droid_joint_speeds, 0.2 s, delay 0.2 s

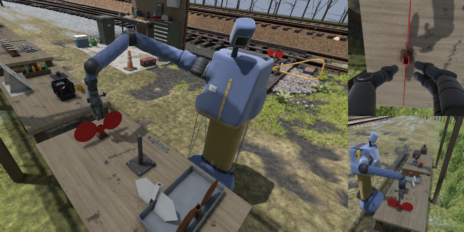R joints 124 57 -135 92 -74 17 30, 761 -577 191, 0 0 -100, 0 100 0, 38, tips 0 -31 177, 15 29 178, -15 30 178. Torso joints 624. Base. Camera 1203 503 945, -63 -54 -56, -68 73 6

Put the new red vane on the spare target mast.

[-0.34, 0.07, 0.23, -0.04, 0.05, -0.18, -0.03, 0.75, 0.000, 0.000, 0.000, 0.000, 0.000, 0.000, 0.000, 0.000, 0.000, -0.003, 0.000, 0.000, 0.00]
